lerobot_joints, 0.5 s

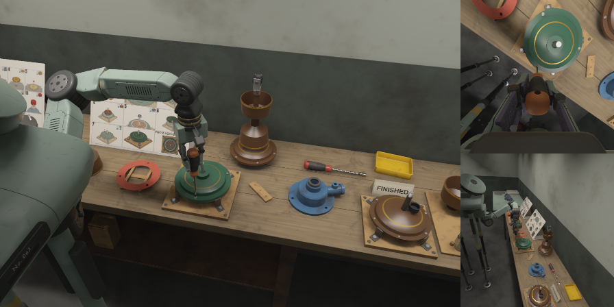R joints -25 113 70 114 60 97 47, 530 -250 224, 0 0 -100, 60 -80 0, 31. Torso joints 594. Base. Camera -224 -529 934, 74 16 -65, 22 -98 1
{"j1.pos": -24.6, "j2.pos": 113.3, "j3.pos": 69.6, "j4.pos": 114.3, "j5.pos": 60.3, "j6.pos": 97.5, "j7.pos": 47.1, "grip.pos": 25, "t1.pos": 594.1, "forward.pos": 0.0, "left.pos": 0.0, "turn_left.pos": 0.0}

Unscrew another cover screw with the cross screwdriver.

{"j1.pos": -25.0, "j2.pos": 113.7, "j3.pos": 70.4, "j4.pos": 114.4, "j5.pos": 60.1, "j6.pos": 96.5, "j7.pos": -18.8, "grip.pos": 18, "t1.pos": 594.4, "forward.pos": 0.0, "left.pos": -0.2, "turn_left.pos": 0.0}
